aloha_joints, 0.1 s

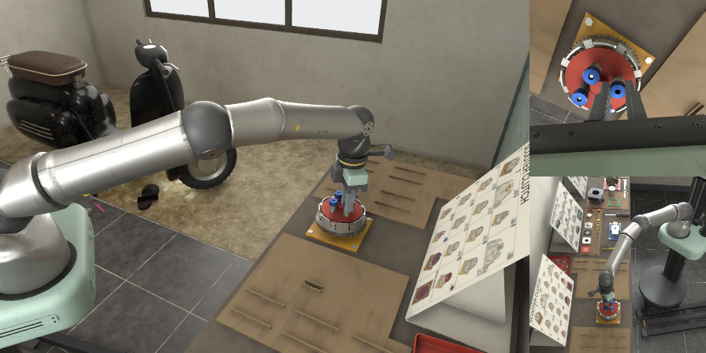R joints 16 70 40 48 -39 72 -152, 746 -11 883, -1 0 -100, -24 -97 0, 18. Torso joints 542. Base. Camera 289 -691 1506, 28 78 -56, 94 -35 -3
[0.272, 1.230, 0.694, 0.836, -0.686, 1.257, -2.645, 0.16, 0.542, 0.000, 0.000, 0.000]

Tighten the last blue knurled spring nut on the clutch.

[0.262, 1.215, 0.649, 0.846, -0.638, 1.236, -2.379, 0.11, 0.542, 0.000, 0.000, 0.000]
